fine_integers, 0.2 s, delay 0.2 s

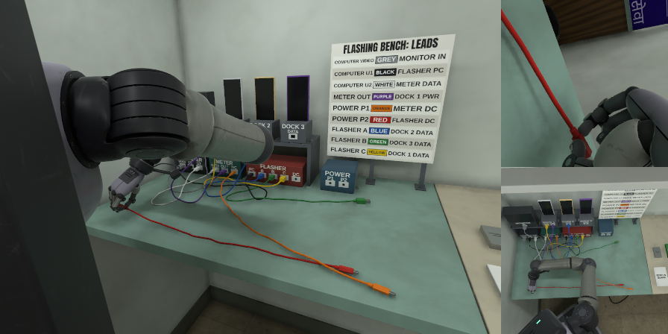R 411 10 28, 25 35 -90, -81 59 0, 1, tips 14 28 90, 16 47 92, 5 37 55, -8 35 49. Base. Camera -313 -234 362, 94 -14 -33, -16 -99 -5
41101,1037,2780,-12339,24380,2837,124,1427,2828,9005,1580,4684,9163,527,3740,5457,-830,3498,4884,0,0,0

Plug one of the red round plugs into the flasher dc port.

42535,-1275,3465,-9065,25630,2575,0,1528,3579,8705,1681,3930,8762,528,3740,5357,-830,3598,4784,-17,3,-1
